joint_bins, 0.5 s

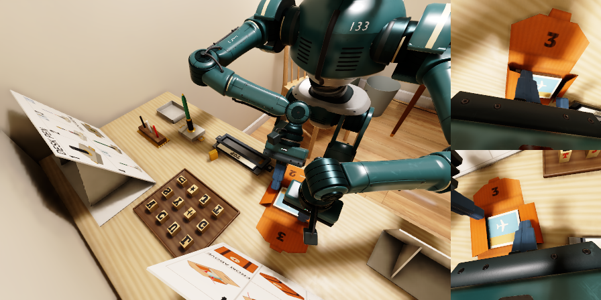R joints 84 12 -106 110 -143 80 106, 452 37 36, 64 11 -76, 9 -99 -7, 0. L joints 71 30 -73 82 -98 96 54, 497 139 35, -14 -8 -99, 9 -99 7, 0. Torso joints 334. Base. Camera 802 174 570, -52 -46 -72, -60 79 -8

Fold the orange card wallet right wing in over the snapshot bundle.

128 124 130 126 130 128 126 1 118 139 137 130 136 115 120 0 128 128 128 128
